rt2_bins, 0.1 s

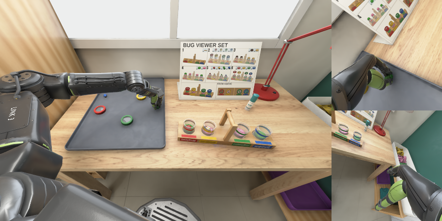R 193 -467 919, 0 0 -100, 99 -14 0, 96, tips 15 -12 123, 21 106 124, 4 106 125, -13 107 122, -28 104 102. L 525 230 760, 1 0 -100, -98 22 -1, 8, tips 14 -29 125, 24 -51 126, 6 -54 125, -10 -40 62, -21 -39 56. Base. Head 20 45. Camera 95 27 1192, 67 24 -70, 34 -94 0

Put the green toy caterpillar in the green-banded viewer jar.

0 128 128 128 128 128 128 0 128 128 128 128 128 128 128 128 128 128 128 128 128 128 128 128 128 129 128 128 128 255 128 128 128 128 128 128 128 128 128 128 128 128 128 128 127 128 128 128 128 128
